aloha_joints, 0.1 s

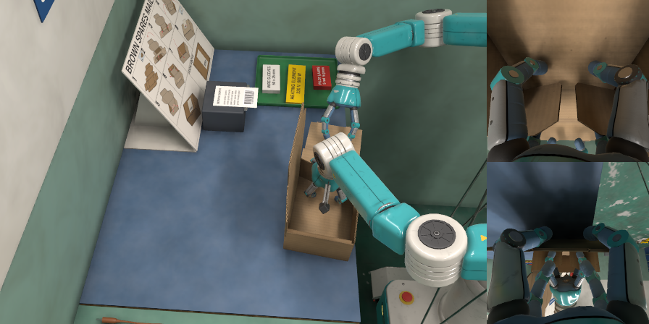R joints 37 51 -32 103 89 -69 -87, 470 -187 833, 11 65 -75, -62 63 46, 54, tips 0 -34 123, 34 0 123, 0 33 124, -34 0 123. L joints 82 18 -77 66 95 -65 -84, 496 -51 806, -6 -35 -94, 80 55 -25, 69, tips 0 40 123, 40 0 123, 0 -42 123, -42 0 123. Torso joints 381. Base. Camera 641 736 1821, 5 -64 -77, -100 -7 0
[1.424, 0.315, -1.352, 1.159, 1.661, -1.129, -1.457, 0.54, 0.000, 0.040, 0.123, 0.040, 0.000, 0.123, 0.000, -0.042, 0.123, -0.042, 0.000, 0.123, 0.642, 0.894, -0.556, 1.793, 1.545, -1.205, -1.525, 0.43, 0.000, -0.034, 0.123, 0.034, 0.000, 0.123, 0.000, 0.033, 0.124, -0.034, 0.000, 0.123, 0.381, 0.000, 0.000, 0.000]

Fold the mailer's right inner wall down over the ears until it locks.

[1.411, 0.316, -1.354, 1.149, 1.663, -1.127, -1.469, 0.61, 0.000, 0.049, 0.124, 0.047, 0.000, 0.124, 0.000, -0.042, 0.122, -0.041, 0.000, 0.123, 0.709, 0.889, -0.545, 1.828, 1.557, -1.237, -1.441, 0.42, 0.000, -0.034, 0.123, 0.034, 0.000, 0.123, 0.000, 0.033, 0.124, -0.034, 0.000, 0.123, 0.381, 0.000, 0.000, 0.000]
